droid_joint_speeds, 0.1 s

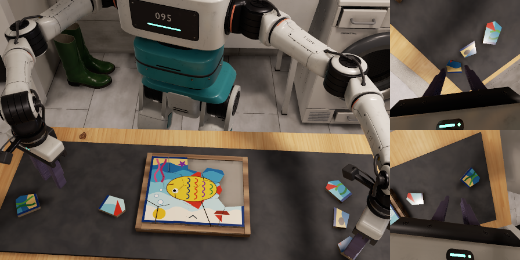R joints 91 14 -79 53 -96 99 49, 600 -129 75, 0 0 -100, -19 -98 0, 38. L joints 96 58 -94 38 -89 94 -128, 504 614 53, 0 0 -100, -95 31 0, 60. Torso joints 357. Base. Camera 1000 393 916, -61 -22 -76, -33 94 0

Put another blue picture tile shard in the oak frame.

[0.00, -0.01, 0.00, -0.01, 0.00, 0.00, -0.01, 0.71, -0.12, -0.01, 0.01, 0.01, 0.03, -0.10, 0.02, 0.53, -0.001, 0.000, 0.000, 0.00]
